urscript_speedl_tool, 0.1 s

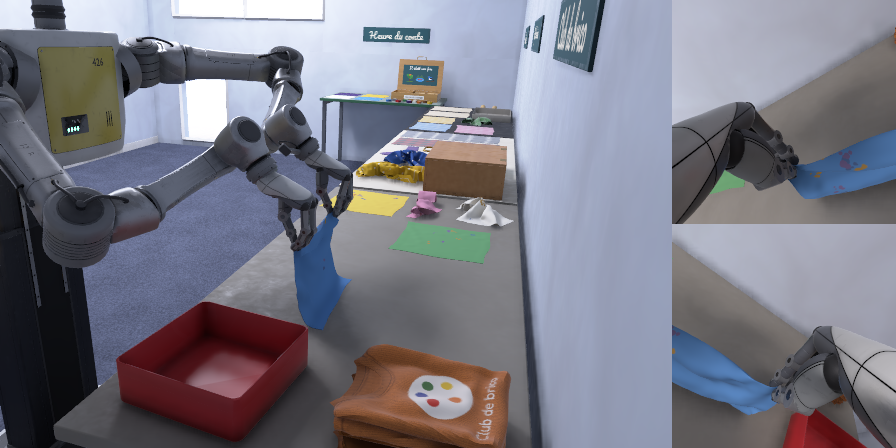R -63 395 1027, 6 100 -1, 94 -6 -34, 0, tips 17 42 134, 26 53 135, 4 53 136, -11 51 132. L 10 395 1241, 5 100 -2, -100 5 8, 0, tips 17 -41 135, 26 -52 135, 9 -55 137, -11 -52 131. Base. Camera 586, 1 33 94, 100 -3 0

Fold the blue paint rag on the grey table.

speedl(in_tool([0.000, -0.077, 0.048, -0.03, -0.04, 0.00]), a=5) # right
rq_move(255) # right
set_thumb([0.000, 0.000, 0.000]) # right
set_index([0.000, 0.000, 0.000]) # right
set_middle([0.000, 0.000, 0.000]) # right
set_ring([0.000, 0.000, 0.000]) # right
speedl(in_tool([-0.015, 0.071, 0.045, 0.04, -0.01, -0.01]), a=5) # left
rq_move(255) # left
set_thumb([0.000, 0.000, 0.000]) # left
set_index([0.000, 0.000, 0.000]) # left
set_middle([0.000, 0.000, 0.000]) # left
set_ring([0.000, 0.000, 0.000]) # left
set_base([0.000, 0.000, 0.00])
